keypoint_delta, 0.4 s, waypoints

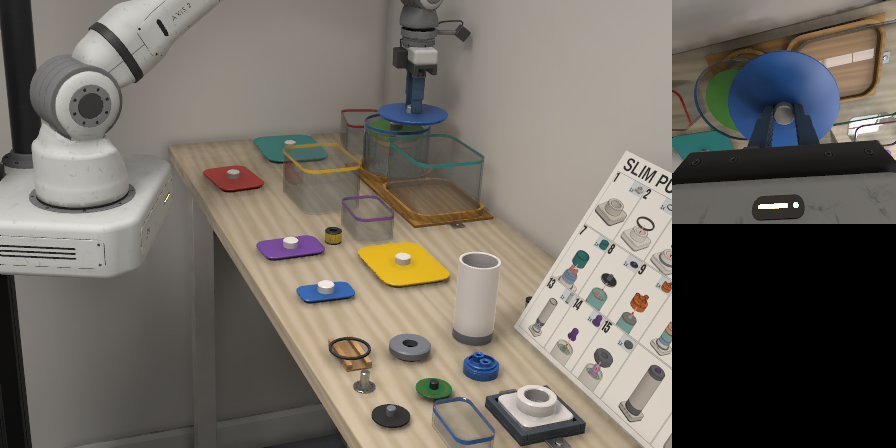R 171 500 1826, 0 100 0, 23 0 -97, 24. Base. Camera 671, 1 38 92, 100 -4 0

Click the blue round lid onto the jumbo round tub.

R478513561506499476495499523 B500500500
